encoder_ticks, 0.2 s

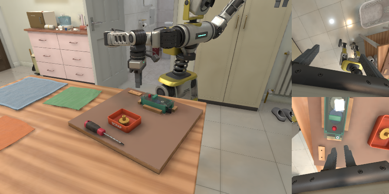R joints 92 138 -80 133 -84 100 140, 123 -480 1056, 0 0 -100, 58 -81 0, 21. L joints -20 146 49 72 139 -114 28, 386 265 1375, 0 0 -100, 0 -100 0, 110. Torso joints 465. Base. Camera 733 -957 1400, -67 57 -47, 65 76 0
3097,3617,1137,3558,1098,3181,3636,21,1815,3714,2609,2865,3628,755,2365,110,465,0,0,2048

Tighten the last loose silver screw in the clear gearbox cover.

3063,3634,1206,3516,1141,3204,3586,22,1814,3716,2611,2861,3627,753,2365,110,465,0,0,2048
